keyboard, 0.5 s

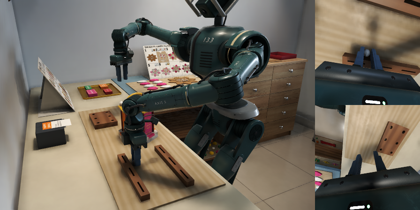R -183 303 1247, 1 100 0, -58 1 -81, 34. L -83 489 774, 0 100 -1, 41 0 -91, 19. Base. Camera 1294, 0 34 94, 100 1 0

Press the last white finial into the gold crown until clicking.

L> r18 x19
